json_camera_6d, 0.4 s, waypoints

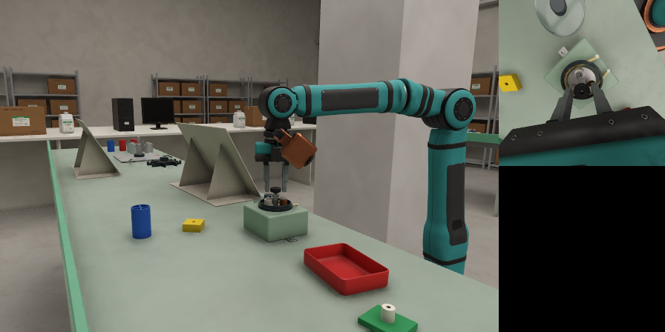R 71 57 963, 0 98 18, 100 0 2, 35. Camera 1248, 0 -98 -17
{"arm": {"position": [0.071, 0.057, 0.963], "rotation": [-0.023, -0.176, 0.984, 1.000, -0.004, 0.023], "gripper": 0.035}}

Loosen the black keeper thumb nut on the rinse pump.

{"arm": {"position": [0.071, 0.057, 0.963], "rotation": [0.879, -0.079, 0.471, 0.478, 0.158, -0.864], "gripper": 0.035}}
